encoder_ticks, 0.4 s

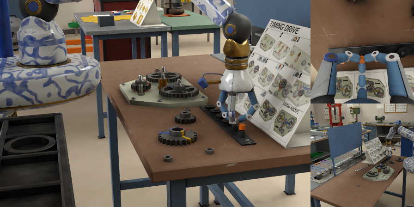R joints 16 64 -28 72 33 52 -106, 547 -307 31, 0 0 -100, 57 82 0, 10, tips 0 -13 132, 11 6 132, -12 6 132. Torso joints 579. Base. Camera 71 -1472 452, 21 94 -28, 97 -22 -3
2235,2778,1727,2862,2420,2640,837,10,0,-13,132,11,6,132,-12,6,132,579,0,0,2048

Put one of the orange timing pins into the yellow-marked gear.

2217,2748,1699,2873,2428,2669,844,0,0,-9,129,5,3,128,-6,3,128,580,0,0,2048
